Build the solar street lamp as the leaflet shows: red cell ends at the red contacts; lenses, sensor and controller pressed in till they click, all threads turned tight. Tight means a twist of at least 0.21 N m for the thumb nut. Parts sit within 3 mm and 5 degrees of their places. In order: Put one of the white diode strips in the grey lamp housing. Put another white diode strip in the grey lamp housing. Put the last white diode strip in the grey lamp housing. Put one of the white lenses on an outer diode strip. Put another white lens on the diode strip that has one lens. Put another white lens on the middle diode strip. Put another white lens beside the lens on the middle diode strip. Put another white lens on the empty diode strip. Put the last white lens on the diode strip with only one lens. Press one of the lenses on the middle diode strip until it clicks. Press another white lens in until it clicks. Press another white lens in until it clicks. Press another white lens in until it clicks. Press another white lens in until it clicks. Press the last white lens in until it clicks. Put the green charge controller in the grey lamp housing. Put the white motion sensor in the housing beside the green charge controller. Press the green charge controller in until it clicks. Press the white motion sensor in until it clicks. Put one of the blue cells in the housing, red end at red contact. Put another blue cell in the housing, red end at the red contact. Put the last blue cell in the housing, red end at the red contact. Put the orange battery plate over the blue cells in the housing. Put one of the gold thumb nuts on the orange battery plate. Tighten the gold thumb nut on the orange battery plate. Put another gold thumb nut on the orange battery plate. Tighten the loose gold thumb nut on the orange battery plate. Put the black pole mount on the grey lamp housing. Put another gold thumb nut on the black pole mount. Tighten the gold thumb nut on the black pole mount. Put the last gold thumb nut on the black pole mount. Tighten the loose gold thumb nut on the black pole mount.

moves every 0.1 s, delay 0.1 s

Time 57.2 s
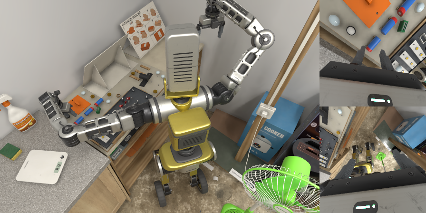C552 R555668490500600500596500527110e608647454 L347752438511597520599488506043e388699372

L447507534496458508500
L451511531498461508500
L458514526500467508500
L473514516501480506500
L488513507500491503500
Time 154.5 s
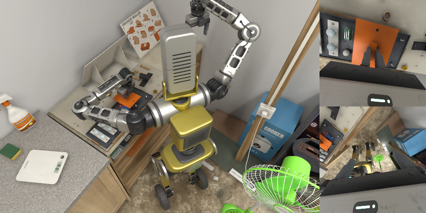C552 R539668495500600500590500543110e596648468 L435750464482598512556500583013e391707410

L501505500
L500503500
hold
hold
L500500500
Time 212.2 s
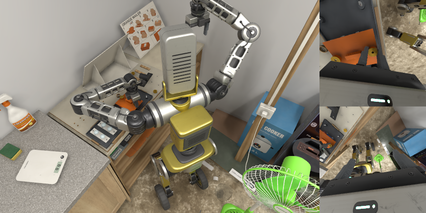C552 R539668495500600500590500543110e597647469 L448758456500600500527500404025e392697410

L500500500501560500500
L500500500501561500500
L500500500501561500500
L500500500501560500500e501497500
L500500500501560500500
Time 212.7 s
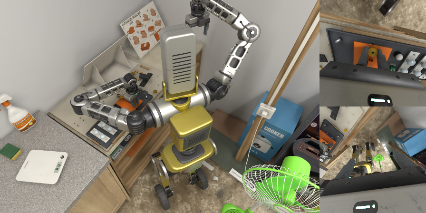C552 R539668495500600500590500543110e597647468 L448759456500600500425500434025e392697410

L500500500501560500500
L500500500500560500500
L500500500500561500500
L500500500501561500500e501498500
L500500500501556500500
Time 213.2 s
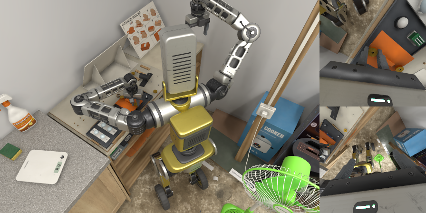C552 R539668495500600500590500543110e596648468 L448759456500600500413500549025e392697410

L500500500500535500500
L500500500500513500500
hold
hold
L500500500500475500510
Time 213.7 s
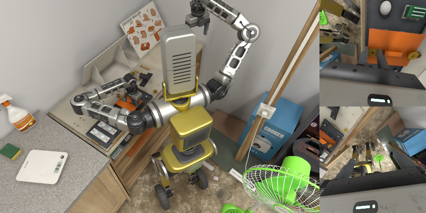C552 R539668495500600500590500543110e596648468 L448759456500600500422500563025e392697410

L500500500500450500508
L500500500500440500500
L500501500500440500500e500497500
L500501500500440500500
L500500500500440500500
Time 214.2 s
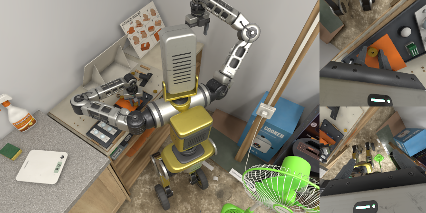C552 R539668495500600500590500543110e596648468 L448759456500600500405500470033e392697410

L500499500500440500500
L500500500500440500500e500497500
L500500500500440499500
L500500500500439499500
L500500500500439500500
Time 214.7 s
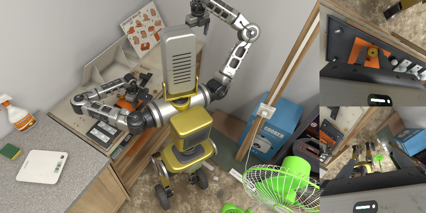C552 R539668495500600500590500543110e596648468 L448759456500600500486500401033e392697410

L500500500500440500500
L500500500500440500500e500498500
L500500500500440500500
L500500500500440500500
L500500500500440500500
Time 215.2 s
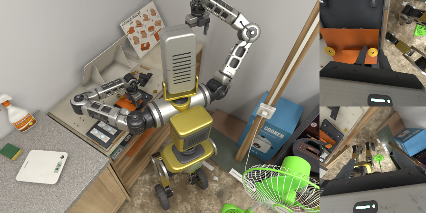C552 R539668495500600500590500543110e596648468 L448759456500600500589500454033e392697410

L500500500500440500500e500497500
L500500500500440500500
L500500500500439500500
L500500500500439500500
L500500500500440500500e500498500
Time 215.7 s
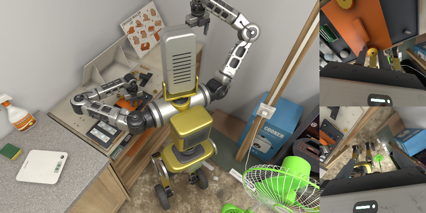C552 R539668495500600500590500543110e596648468 L448759456500600500586500551033e392697410

L500500500500440500500
L500500500500440500500
L500500500500440499500
L500500500500440500500e500496500
L500500500500444500500
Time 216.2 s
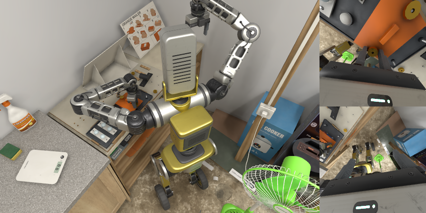C552 R539668495500600500590500543110e596648468 L447759456500600500492500600033e392696410

L501500500500464500500
hold
hold
hold
L500500500500525500467
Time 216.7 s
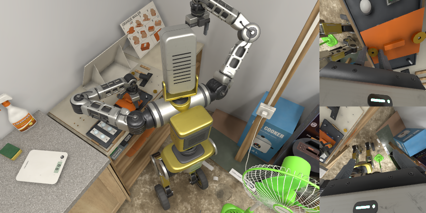C552 R539668495500600500590500543110e596648468 L448759456500600500461500592033e392696410

L500500500500550500500
L500500500500559500500
L500500500500560500500e499499499
L500500500500561500500
L500500500500561500500
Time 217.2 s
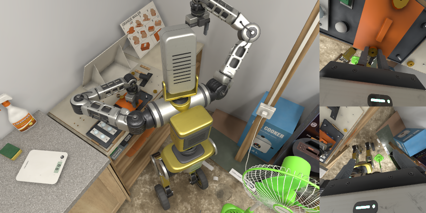C552 R539668495500600500590500543110e597647469 L448759456500600500559500581025e392696410

L500500500500560500500e500499500
L500500500501560500500
L500500500501560500500
L500500500500560500500
L500500500500560500500e500499500
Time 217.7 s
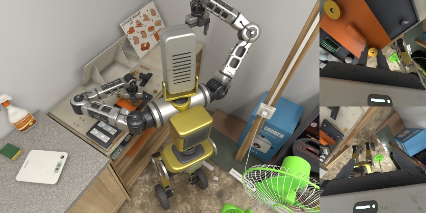C552 R539668495500600500590500543110e597647469 L448759456500600500598500482025e392697410

L500500500501561500500
L500500500501561500500
L500500500501560501500
L500500500501560501500e501498501
L500500500500561500500
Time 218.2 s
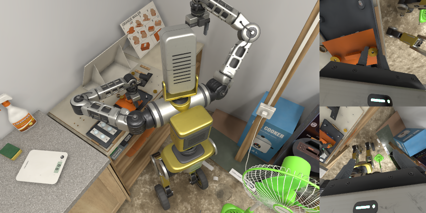C552 R539668495500600500590500543110e596647468 L448759456500600500527500404025e392697410

L500500500500561500500
L500500500500560500500
L500500500500560500500e500498500
L500500500501560500500
L500500500501560500500
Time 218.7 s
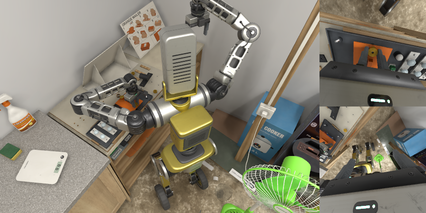C552 R539668495500600500590500543110e597647468 L448759456500600500425500434025e392697410

L500500500500560500500
L500500499500561500500e500500500
L500500499500561500500
L500500499500560500500
L500500499501556500500e500500499
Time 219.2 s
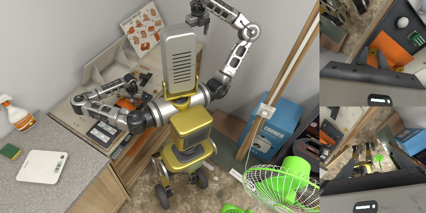C552 R539668495500600500590500543110e597647469 L448759456500600500413500549025e392698410

L500500500501536500500
hold
hold
hold
L500500500500475500510
